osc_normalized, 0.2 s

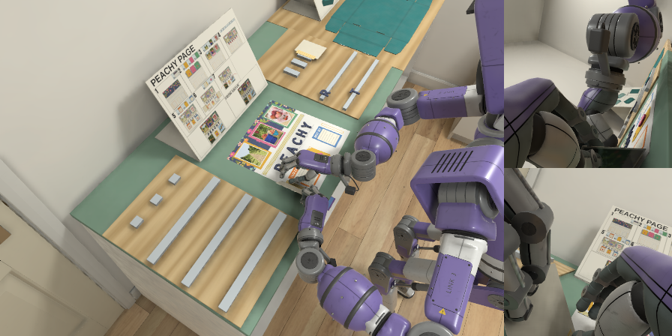R 486 253 25, 47 40 -78, 78 22 59, 20, tips 15 29 124, 24 64 125, 6 65 125, -10 40 66. L 397 290 56, 69 -47 -55, -6 72 -69, 0, tips 16 -41 124, 24 -53 125, 6 -53 125, -10 -41 61. Base. Camera 177 788 947, 37 -44 -82, -76 -65 0

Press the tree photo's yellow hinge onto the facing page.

[-0.003, -0.001, -0.007, 0.000, 0.000, 0.000, 0.58, 0.000, 0.000, 0.000, 0.000, 0.000, 0.000, 0.000, 0.000, 0.000, 0.000, 0.000, 0.000, 0.000, 0.000, 0.000, 0.000, 0.000, 0.000, 0.99, 0.000, 0.000, 0.000, 0.000, 0.000, 0.000, 0.000, 0.000, 0.000, 0.000, 0.000, 0.000, 0.000, 0.000, 0.000]
